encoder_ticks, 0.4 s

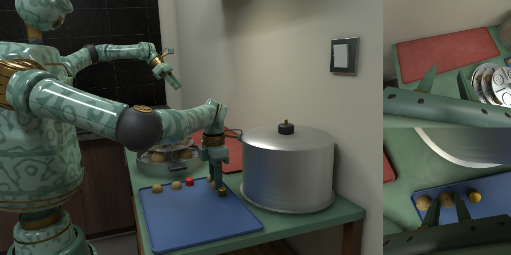R joints 76 37 -78 83 105 -104 77, 549 -223 23, 0 0 -100, 0 -100 0, 30. L joints 134 66 -121 108 110 -57 28, 569 297 267, 56 -30 -77, -48 -88 -1, 44. Torso joints 298. Base. Camera 279 -996 399, 25 94 -24, 96 -27 -6
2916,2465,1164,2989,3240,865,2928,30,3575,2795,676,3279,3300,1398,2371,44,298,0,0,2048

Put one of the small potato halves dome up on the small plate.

2991,2455,1143,3068,3329,792,3054,0,3574,2795,676,3278,3300,1399,2370,44,298,0,0,2048
